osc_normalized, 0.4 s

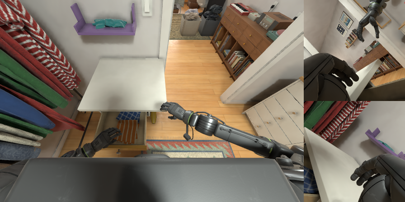R 360 -74 921, 32 38 -86, 56 66 50, 50, tips 12 8 105, 18 70 106, 3 71 105, -10 71 102, -23 73 92. L 248 184 862, 44 -47 -77, -51 58 -64, 42, tips 13 -12 105, 18 -66 105, 3 -67 105, -11 -67 102, -23 -68 92. Base. Head 0 57. Camera 120 1 1415, 54 0 -84, 0 -100 0

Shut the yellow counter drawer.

[-0.002, -0.002, 0.001, 0.000, 0.000, 0.000, -0.25, 0.000, 0.000, 0.000, 0.000, 0.000, 0.000, 0.000, 0.000, 0.000, 0.000, 0.000, 0.000, 0.000, 0.000, 0.000, -0.192, 0.036, -0.091, -0.121, -0.146, 0.290, -0.05, 0.000, 0.000, 0.000, 0.000, 0.000, 0.000, 0.000, 0.000, 0.000, 0.000, 0.000, 0.000, 0.000, 0.000, 0.000, 0.000, 0.000, 0.000, 0.000, 0.000]
